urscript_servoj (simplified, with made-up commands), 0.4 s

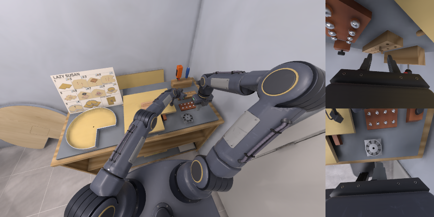R joints 15 16 0 105 -23 56 -3, 413 -346 181, 0 1 -100, 2 -100 -1, 0. L joints -37 99 -9 20 29 23 136, 656 -353 81, 45 -69 -57, 84 54 0, 45. Torso joints 552. Base. Head -14 52. Camera 46 -21 738, 60 -15 -79, -24 -97 0
right: servoj([0.2685, 0.2816, 0.0087, 1.8276, -0.4062, 0.9747, -0.0584])
right: rq_move(255)
left: servoj([-0.6447, 1.7295, -0.1561, 0.3518, 0.5096, 0.4078, 2.3724])
left: rq_move(152)
set_torso([0.552])
set_base([0.000, 0.000, 0.0000])
set_head([-0.2433, 0.9061])

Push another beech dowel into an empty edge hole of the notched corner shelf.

left: servoj([-0.6306, 1.7749, -0.1443, 0.3179, 0.5140, 0.3959, 2.3508])
left: rq_move(200)
set_base([0.000, 0.000, 0.0003])
